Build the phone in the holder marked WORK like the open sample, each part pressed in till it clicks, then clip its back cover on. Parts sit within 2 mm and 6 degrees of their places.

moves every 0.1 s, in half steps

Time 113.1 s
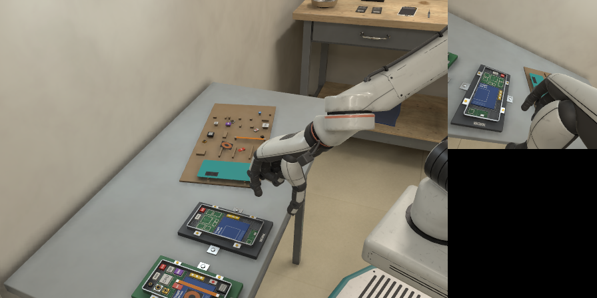C534 R523658430494600494427500569045t521521675i521613676m509562606r486557594l470555585e647567450

R496498541501510501500t500510485i501488482
R496498541500510500500t501507485i502489482
R497496542500512500500t500503492i502490489
R497498542501514501500t502506492i502490496
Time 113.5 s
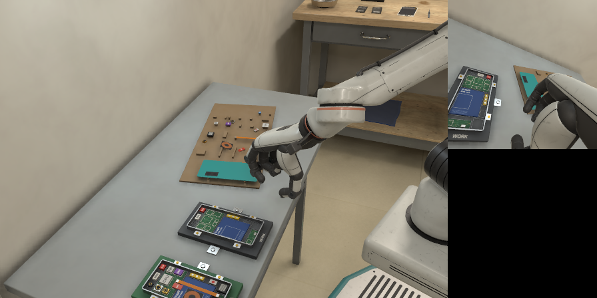C534 R522658437494600494432500574030t522529660i523599657m509562606r486557594l470555585e648567449

R496498544501512501500t502511495i501490500
R496498544500512500500t502511495i502488500
R494496542500512500500i501489500
R496496541503514500500t501504499i501494499
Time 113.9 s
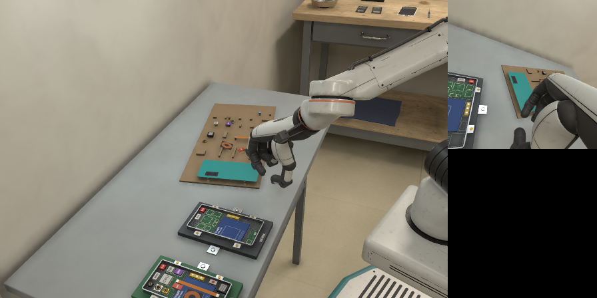C534 R521658448493600494440501580011t524541655i525585657m509562605r486557594l470555585e647567448

R497496542503514500500t500507500i500496500
R496496544501514501500t500508500i500498500
R496496544501514501500t500498500i500499500
R496498541500514500500t500503498i501492497m500500498r500500498l501501498
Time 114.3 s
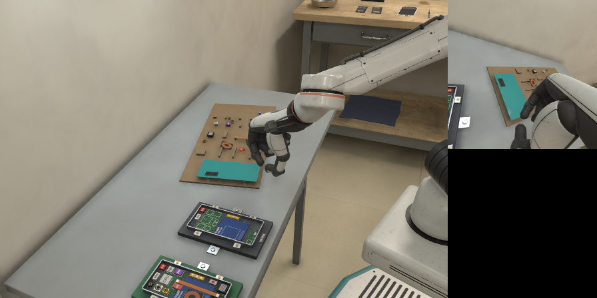C534 R519657457492600495449500586006t525545655i526583657m509561605r486557594l470555585e645567447

R496498541500514500500t500501500i500499499m500501500r500500499l501500500
R496496544503514500500t500506500m500500501r500500501
R496496544503514500500t500501501i500502501r500500501l500500501
R496498541500514500500t501507497i502493497m500500498r500500498l500501498
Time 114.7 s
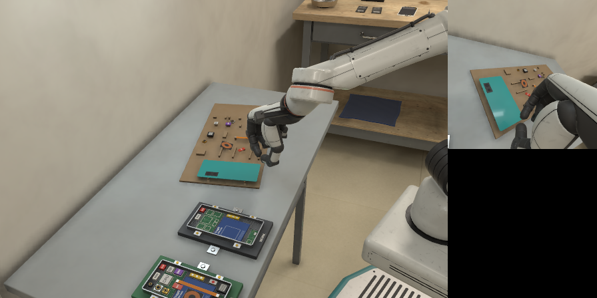C534 R518657466492600496458500591001t525549654i526581656m509561606r486557594l470555584e642566446

R496498541500516500500t500501500i500501500m500501500r500500499l500500501
R496496541501516501500t500502501i499502501r500500501l500500501
R497498540503514500500m500500501
R496498538503514500500r500500501
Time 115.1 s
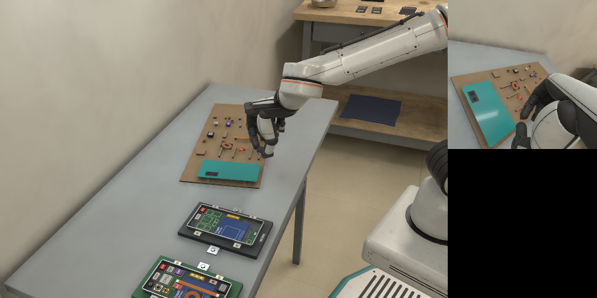C534 R517656475492600497469500595000t525551655i526582657m509562605r486557594l469556585e638566445

R496498538501514501500
R496500538500514500500
R497500540500516500500
R497500537501516501500
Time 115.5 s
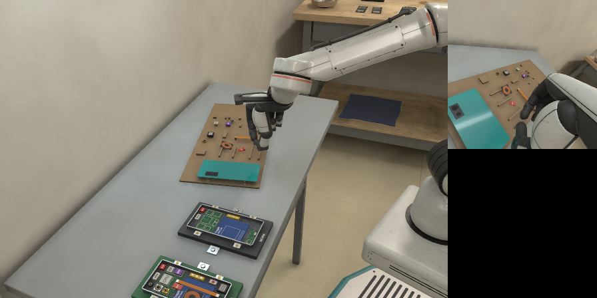C534 R516657483491600498480501598000t525552655i526582657m509562605r486557594l469556585e633566445

R497502537503514500500
R496500535501514499500
R497502534500514500500
R497502534501514501500
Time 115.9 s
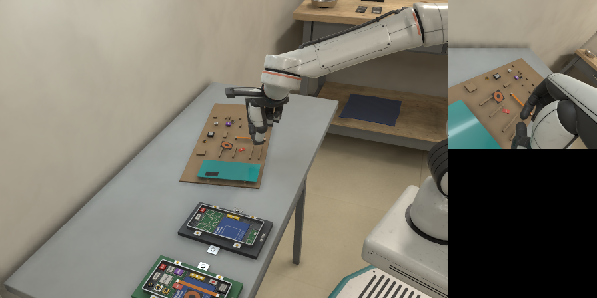C534 R515657491491600499491501600000t525552655i526582657m509562605r486557594l469556585e628566446

R497504534501514501500
R497504534500514500500
R499504533501514499500
R499506533503516500500
